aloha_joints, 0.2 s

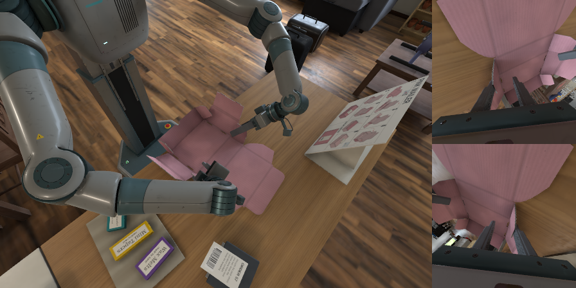R joints 71 27 -92 67 116 -90 29, 567 -130 61, -57 32 -76, 0 -92 -39, 50. L joints 73 24 -94 65 118 -89 29, 568 109 60, -57 -31 -76, -1 -92 39, 50. Torso joints 770. Base. Camera 785 -344 740, -31 43 -85, 79 61 2
[1.266, 0.424, -1.641, 1.142, 2.060, -1.546, 0.503, 0.39, 1.246, 0.466, -1.598, 1.161, 2.031, -1.569, 0.510, 0.39, 0.770, 0.000, 0.000, 0.000]

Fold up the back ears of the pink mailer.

[1.250, 0.364, -1.629, 1.106, 2.080, -1.521, 0.503, 0.39, 1.230, 0.407, -1.589, 1.127, 2.056, -1.539, 0.505, 0.39, 0.769, 0.000, 0.000, 0.000]
